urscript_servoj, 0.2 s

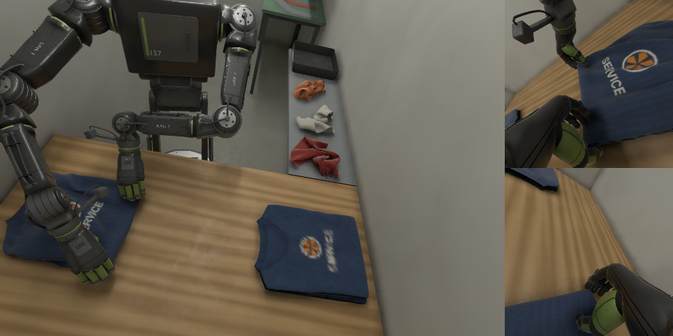R joints 70 32 -91 59 89 -35 -12, 635 -190 38, 0 0 -100, 82 58 0, 46, tips 15 16 124, 21 77 126, 4 77 125, -12 78 122, -27 79 110. L joints 56 -7 -94 87 19 -92 94, 398 -145 35, 1 1 -100, -100 0 -1, 46, tips 15 -16 124, 21 -77 125, 4 -77 125, -13 -77 122, -28 -79 109. Torso joints 446. Base. Camera 903 50 827, -57 23 -79, 15 97 17
servoj([1.2289, 0.5661, -1.5901, 1.0240, 1.5581, -0.6140, -0.2130]) # right
rq_move(133) # right
set_thumb([0.015, 0.016, 0.124]) # right
set_index([0.021, 0.077, 0.126]) # right
set_middle([0.004, 0.077, 0.125]) # right
set_ring([-0.012, 0.078, 0.122]) # right
set_little([-0.027, 0.079, 0.110]) # right
servoj([0.9779, -0.1164, -1.6386, 1.5124, 0.3318, -1.6116, 1.6479]) # left
rq_move(133) # left
set_thumb([0.015, -0.016, 0.124]) # left
set_index([0.021, -0.077, 0.125]) # left
set_middle([0.004, -0.077, 0.125]) # left
set_ring([-0.013, -0.077, 0.122]) # left
set_little([-0.028, -0.079, 0.109]) # left
set_torso([0.446])
set_base([0.000, 0.000, 0.0000])

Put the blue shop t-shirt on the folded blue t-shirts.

servoj([1.2213, 0.5615, -1.5883, 1.0158, 1.5575, -0.6083, -0.2188]) # right
servoj([0.9706, -0.1196, -1.6442, 1.5035, 0.3242, -1.6043, 1.6513]) # left
rq_move(134) # left
set_ring([-0.013, -0.078, 0.122]) # left
set_little([-0.028, -0.080, 0.109]) # left
set_base([0.000, 0.000, 0.0005])
